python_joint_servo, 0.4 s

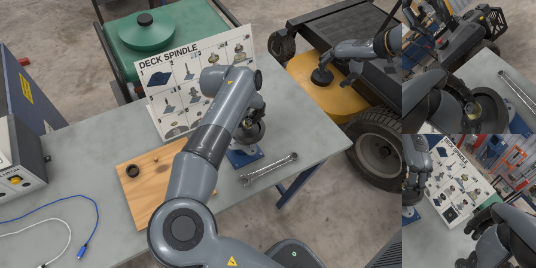R joints 33 107 -22 122 -87 56 -152, 479 -248 285, 1 0 -100, 98 18 1, 44, tips 17 17 123, 26 77 125, 6 77 125, -13 40 67. L joints 87 48 -78 92 121 -59 -47, 557 -10 186, 1 4 -100, 18 98 4, 29, tips 17 -24 123, 26 -69 125, 6 -70 124, -13 -40 66. Torso joints 728. Base. Camera 280 351 822, 43 -30 -85, -59 -81 -1
right.servo_j([0.574, 1.869, -0.379, 2.124, -1.511, 0.981, -2.649])
right.gripper.move(0.044)
right.move_thumb(0.017, 0.017, 0.123)
right.move_index(0.026, 0.077, 0.125)
right.move_middle(0.006, 0.077, 0.125)
right.move_ring(-0.013, 0.040, 0.067)
left.servo_j([1.514, 0.834, -1.370, 1.608, 2.105, -1.031, -0.825])
left.gripper.move(0.029)
left.move_thumb(0.017, -0.024, 0.123)
left.move_index(0.026, -0.069, 0.125)
left.move_middle(0.006, -0.070, 0.124)
left.move_ring(-0.013, -0.040, 0.066)
torso.move(0.728)
base.move(0.000, 0.000, 0.000)

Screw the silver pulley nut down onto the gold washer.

right.servo_j([0.576, 1.866, -0.379, 2.123, -1.514, 0.986, -2.648])
right.gripper.move(0.043)
right.move_index(0.026, 0.076, 0.125)
right.move_ring(-0.013, 0.040, 0.066)
left.servo_j([1.736, 0.987, -1.721, 1.948, 1.641, -0.580, 0.190])
left.gripper.move(0.027)
left.move_index(0.025, -0.069, 0.124)
left.move_middle(0.006, -0.069, 0.124)
